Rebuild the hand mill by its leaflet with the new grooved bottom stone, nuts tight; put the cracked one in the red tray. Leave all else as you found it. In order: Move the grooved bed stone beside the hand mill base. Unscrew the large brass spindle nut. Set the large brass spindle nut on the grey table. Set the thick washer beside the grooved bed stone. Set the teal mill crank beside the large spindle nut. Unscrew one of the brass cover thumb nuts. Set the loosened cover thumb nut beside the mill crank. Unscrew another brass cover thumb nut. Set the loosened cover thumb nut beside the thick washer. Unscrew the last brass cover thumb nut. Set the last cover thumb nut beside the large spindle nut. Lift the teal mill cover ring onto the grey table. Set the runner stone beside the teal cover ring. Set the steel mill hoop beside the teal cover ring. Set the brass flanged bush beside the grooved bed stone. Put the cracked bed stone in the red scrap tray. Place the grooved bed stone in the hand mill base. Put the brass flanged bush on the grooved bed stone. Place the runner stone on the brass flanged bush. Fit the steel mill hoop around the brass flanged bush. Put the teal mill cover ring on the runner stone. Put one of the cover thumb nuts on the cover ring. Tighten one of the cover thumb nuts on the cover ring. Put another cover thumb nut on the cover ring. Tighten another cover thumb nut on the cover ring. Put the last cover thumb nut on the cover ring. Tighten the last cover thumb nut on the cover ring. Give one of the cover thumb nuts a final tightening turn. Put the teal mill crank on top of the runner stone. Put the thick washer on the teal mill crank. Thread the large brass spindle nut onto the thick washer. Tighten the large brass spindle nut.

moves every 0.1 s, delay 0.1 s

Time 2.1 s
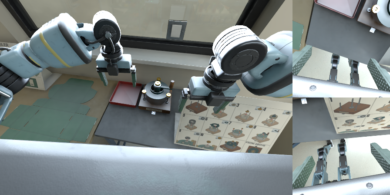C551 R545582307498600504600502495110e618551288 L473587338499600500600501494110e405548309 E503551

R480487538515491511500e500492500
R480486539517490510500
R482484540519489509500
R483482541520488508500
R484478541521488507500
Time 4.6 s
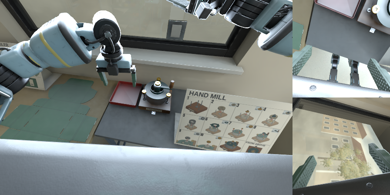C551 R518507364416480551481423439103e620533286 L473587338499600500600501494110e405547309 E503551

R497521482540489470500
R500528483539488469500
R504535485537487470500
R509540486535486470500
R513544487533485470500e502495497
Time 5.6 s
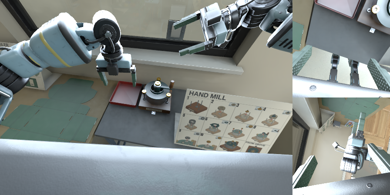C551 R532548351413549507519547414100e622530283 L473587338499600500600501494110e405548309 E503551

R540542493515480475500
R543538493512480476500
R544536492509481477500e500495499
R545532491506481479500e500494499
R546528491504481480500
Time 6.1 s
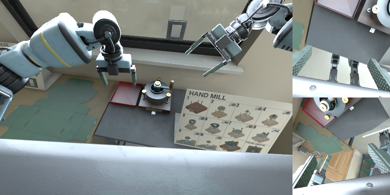C551 R555569346442581494567544440100e623529282 L473587338499600500600501494110e405547309 E503551

R546525490502482481500
R546521490500482481500
R546518489498483482500
R546516487496484483500e500496499
R545514486494484485500e500496499
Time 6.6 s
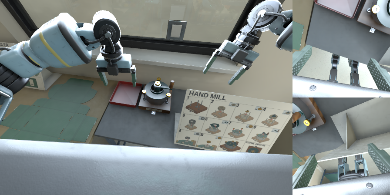C551 R580580340476595480593516466100e624528281 L473587338499600500600501494110e405547309 E503551

R545512485492485486500e500498499
R530509489494490490500
R511503495
R501501499
hold
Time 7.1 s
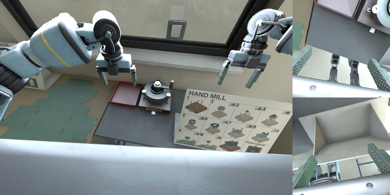C551 R593584336494595470598500480100e624528280 L473587338499600500600501494110e405548309 E503551

hold
hold
R508502501504502499489 L510499491496496493500
R518505503508504498479 L520499482491493487495
R524506503510506498500 L525498479489491484500
R525506504511506497486 L526496478488490484500
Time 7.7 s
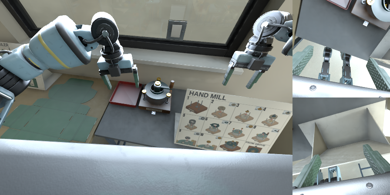C551 R599586336494598480597500475079e628529275 L480586332515598490599485504105e404551308 E503551

R526505505511506497500 L526493478487489484500
R526506505511506497491 L527490478486488484495
R524506504510506497500 L527487479484486484500
R521505503509505497500 L526483479482485484500
R513502502505503498500 L525479481479483484500
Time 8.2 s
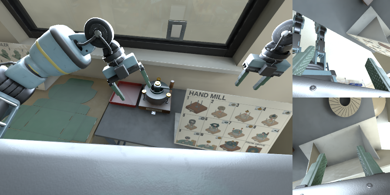C551 R612589339499600499593501464060e635531266 L494580320547584472586463534100e402559306 E503551

R505500501502501499500 L526476483477482484495
R500500501 L524473487476481485500
L523469491473479485500
L521466497471478486500
L519465502468476486495e493510493
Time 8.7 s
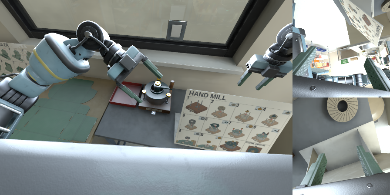C551 R614589339500600501593500463060e636531265 L507565314578551465554471579095e401567303 E503551

L515465510466475486500
L511466517464474487500
L507469525461473488500
L502474531461473489495
L496482535461473490500
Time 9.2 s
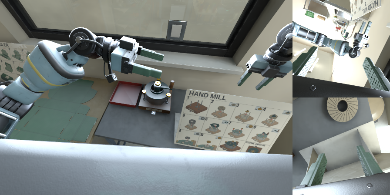C551 R614589339500600501593500463060e636531265 L513548324598513488508527596085e395569299 E503551

L492489536462474491500
L491495530469479492500
L491499521478486495500
L492503517483489497500
L493504516485490497497e489469498
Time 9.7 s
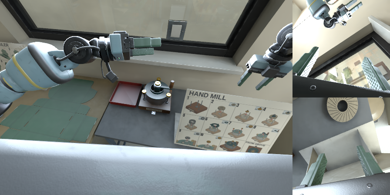C551 R614589339500600501593500463060e636531265 L508545339598504519484571568085e387559296 E503551

L493504515485490497500e490461499
Re500497500 L492504515486490498495e493452499
L494505511488492499500e497445498
R500499500 L493504509490493499500e501446497
L492506508490493499500
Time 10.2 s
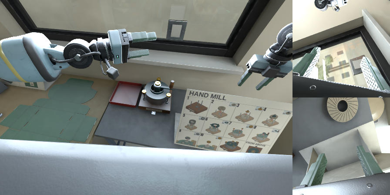C551 R614589339500600501593500463060e636530265 L505547345594506534478586546080e384534295 E503551

L491508509490493499500
L492507509491494499500
L493507509491494499500
L493506509491494499500
L494506508491494499500
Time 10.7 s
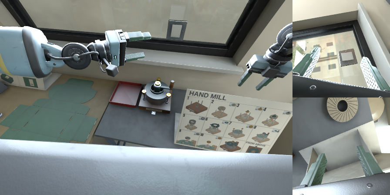C551 R614589338500600501593500463060e636530265 L501551350590510543476593528080e385523294 E503551

L493507507491494499500
L489511509487490499497
L477525515475482498500
L466536518466475497500e515462493
L459544513462471497500e518460492
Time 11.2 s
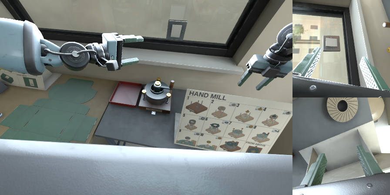C551 R614589338500600501593500463060e636530265 L491561356577526559478596485077e389511292 E503551

L458545506464472498495e517467493
L464540499470476499500e507484495
L470533494476480500500e500497497
L472532490477482501500e496503498
L472533486477482502500e494504498
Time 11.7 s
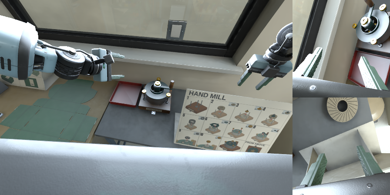C551 R614589339500600501593500463060e636530265 L472582356550559563498574433072e391504289 E503551

L472532482477482502500e494505498
L471530477476481502496e493503496
L468532471475480503500e493503496
L466531465474479505494e491507496
L467529461474479506500e485516496
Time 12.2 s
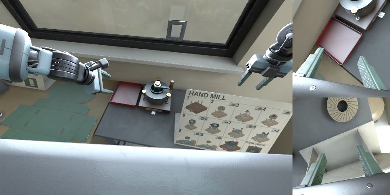C551 R614589338500600500593500463060e636530265 L456598342526586544524539411065e386507287 E503551

L470522459475480506500e482523495
L471520457476482507500e481528495
L473515457477483508495e481528494
L474511456477484509500e483527494
L480507463482487507500e488522495
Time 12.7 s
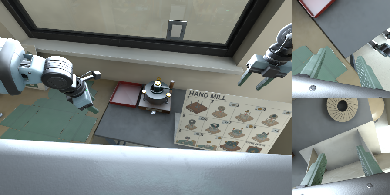C551 R614589339500600501593500463060e636530265 L440607319504600508550505414060e376520283 E503551

L490504481491493504500e493512497
hold
L500499501
hold
hold
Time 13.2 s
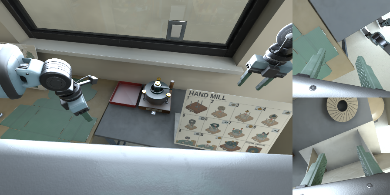C551 R614589339500600500593500463060e636530265 L438608314500600500555500417060e374523283 E503551

hold
B509499499
B523498497
B537498495
B543498494
B539498495
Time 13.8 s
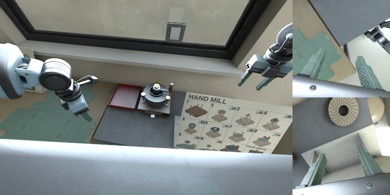C551 R614589339500600501593500463060e636530267 L438608315500600500555500417060e375523286 E503551

B525498497
hold
hold
hold
hold
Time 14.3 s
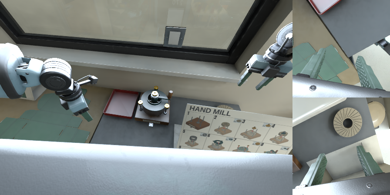C551 R614589339500600501593500463060e635530265 L438608315500600500555500417060e374523283 E503551

L500502503
hold
hold
hold
hold
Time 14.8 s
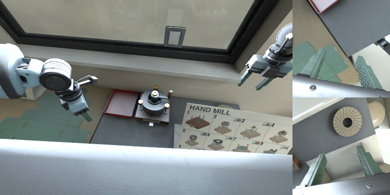C551 R614589339500600501593500463060e636530265 L438608315500600500555500417060e374523283 E503551

hold
E494497
E474489
E452480
E439475
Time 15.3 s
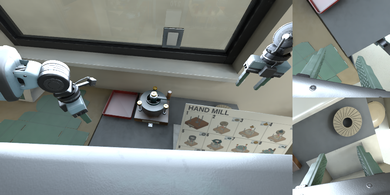C550 R608589344500600501595500469060e634531272 L433609311500600500560500420060e372524275 E500550

E449479
hold
hold
hold
hold
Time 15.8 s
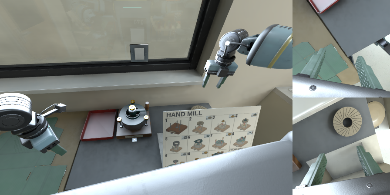C545 R582591363500600501599500489060e622532297 L419610294500600500575500434060e365526247 E488545

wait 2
R500502500
R499513501
R499527503
R498544505
R498556506500499500500
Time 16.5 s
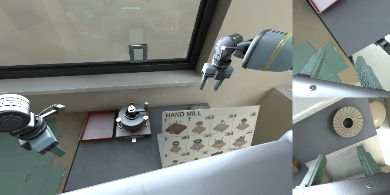C545 R582599364500600500599500489060e621536299 L418610294500600500575500434060e366526247 E488545

R498562506
R497562506e486520514
R497561506
R497559506500499500500
R498551505
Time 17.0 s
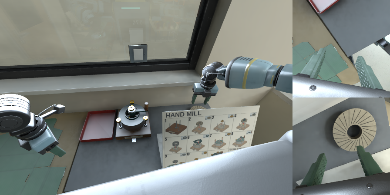C545 R580632367500600500599500490060e613549306 L418610294500600500575500434060e366526246 E488545

R499535504
R500518502
R500506500
hold
hold
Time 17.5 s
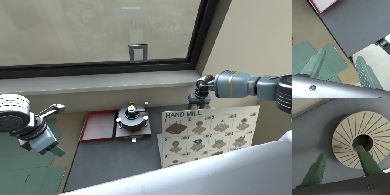C545 R580645369500600500600500491060e610554308 L418610294500600500575500434060e365526246 E488545

hold
Re498492502
Re494486505
R500499500e493485505
Re493486505
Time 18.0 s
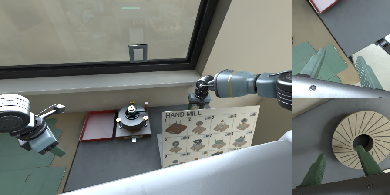C545 R580645369500600500600500491060e608549310 L418610294500600500575500434060e366526246 E488545

Re492487505
Re491487505
Re490486505
R501500500e491488505
Re495493503
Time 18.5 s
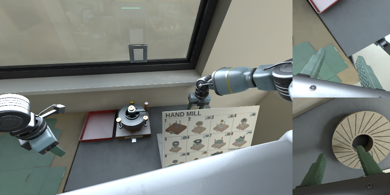C545 R580645369500600500600500491060e604543313 L418610294500600500575500434060e366526246 E488545

hold
hold
hold
hold
R501507500
R502514499e503515498
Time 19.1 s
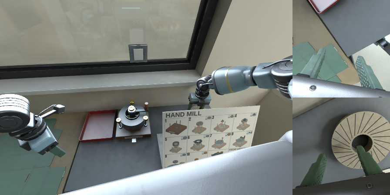C545 R580645368500600500600500491060e603543313 L419610293500600500575500434060e365525246 E488545

R502518499e505520497
R502516500e504518497
R500513500e501514498
R500508501501500501500e501509498
R500505500e501505499
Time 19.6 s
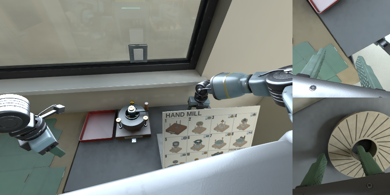C545 R580653368500600500600500491060e604551312 L418610294500600500575500434060e365525246 E488545

Re500502500
hold
hold
R499501499500500500470
hold
